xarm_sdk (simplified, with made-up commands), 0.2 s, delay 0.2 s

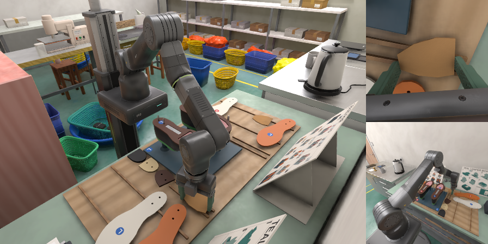R 686 -231 29, 0 0 -100, 96 29 0, 84. Base. Camera 997 -575 650, -59 58 -56, 71 70 -3
arm.set_servo_cartesian([686.1, -230.7, 28.6, -179.9, 0.0, 106.8])
arm.set_gripper_position(651)
base.move(0.0, 0.0, 0.0)

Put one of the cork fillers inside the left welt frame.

arm.set_servo_cartesian([684.0, -227.6, 74.2, -179.8, -0.1, 110.7])
arm.set_gripper_position(632)
base.move(-0.1, 0.1, 0.0)
